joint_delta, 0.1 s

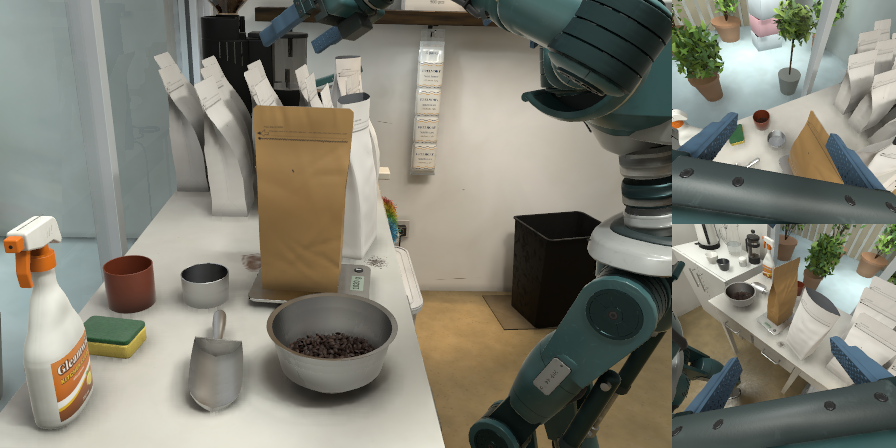R joints 58 43 -16 135 -77 86 -16, 328 -92 469, 20 80 -56, 95 -2 32, 110. L joints 78 122 -53 134 -99 56 29, 355 477 465, 81 22 -54, 17 -98 -14, 110. Torso joints 448. Camera -311 1075 527, 65 -67 -36, -71 -70 2

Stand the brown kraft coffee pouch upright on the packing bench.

R501499500499501501501500 L501501495502497498501500 T502
